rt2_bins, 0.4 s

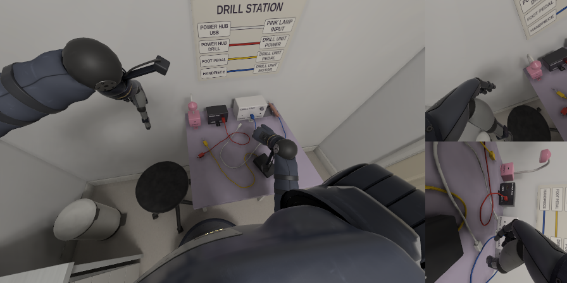R 422 -412 56, 35 -62 -71, 87 48 0, 23, tips 15 21 125, 15 73 125, 7 44 74, -10 40 66, -22 39 59. L 503 49 306, 0 0 -100, -100 0 0, 96, tips 15 12 123, 21 -106 124, 4 -106 125, -13 -107 122, -28 -104 102. Camera 118 -27 614, 54 -21 -81, -36 -93 0

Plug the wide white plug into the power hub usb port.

0 127 127 114 128 128 128 215 128 133 128 128 124 128 128 128 128 128 128 128 128 128 128 128 128 128 128 128 128 0 128 128 128 128 128 128 128 128 128 128 128 128 128 128 128
